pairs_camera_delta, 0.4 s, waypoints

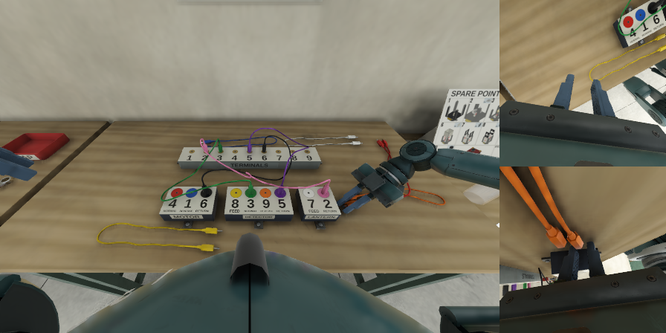R 270 112 474, -67 66 34, 35 68 -65, 16. L -419 3 307, 22 48 85, 75 48 -46, 30. Base. Head 0 46. Camera 433, 0 -70 -72

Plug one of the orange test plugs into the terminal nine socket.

R: position x=+3 y=+3 z=-3 rotation rx=-0.1 ry=-2.3 rz=-2.3 grip=-1 | L: position x=+0 y=+0 z=+0 | base forward=+0 left=+0 turn_left=+0.0 | head pan=+0.1 tilt=-0.1
